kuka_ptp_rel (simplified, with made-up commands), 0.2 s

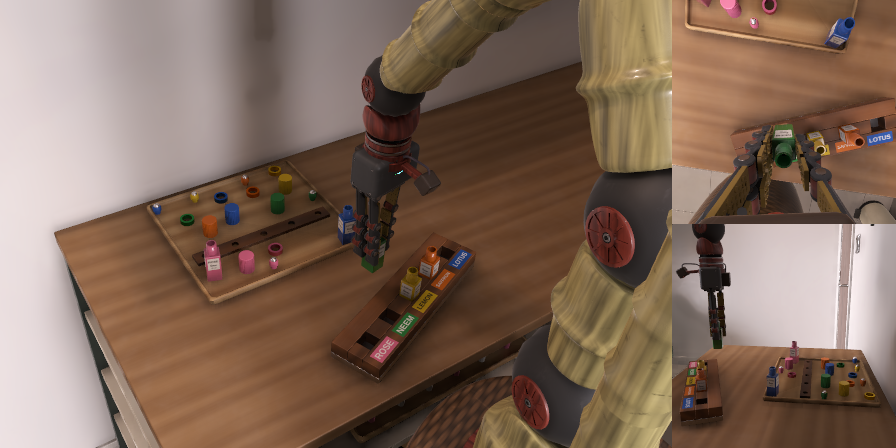R joints 26 -3 25 118 1 40 -20, 406 -174 160, 1 1 -100, -11 -99 -1, 25. Torso joints 181. Base. Camera -36 504 878, 47 -61 -65, -77 -63 4

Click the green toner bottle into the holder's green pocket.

PTP_REL {A1 1.27, A2 -3.08, A3 1.40, A4 4.34, A5 0.19, A6 -2.68, A7 -8.63}
GRIP(17.4)
